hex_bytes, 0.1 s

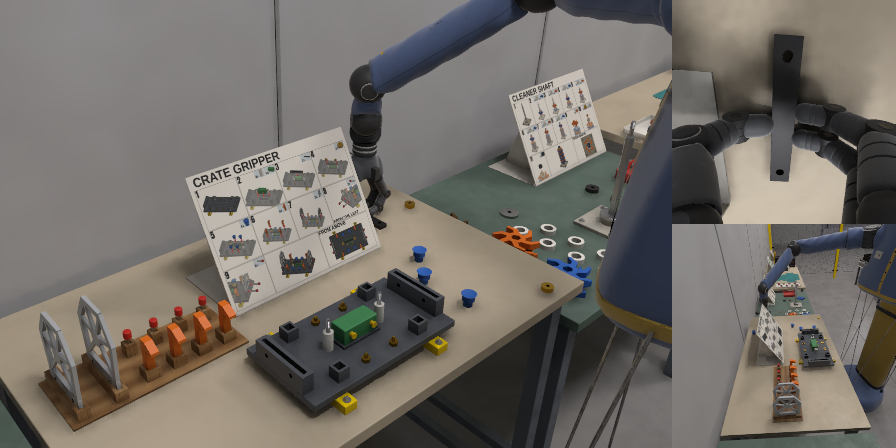R 77 918 1625, -2 100 0, 75 1 67, 19, tips 0 -22 158, 15 20 159, -15 19 159. Base. Camera 919, 1 50 86, 100 -1 0

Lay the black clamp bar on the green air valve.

8047FE7DE800800800F8A800800800800800800800800800800800800
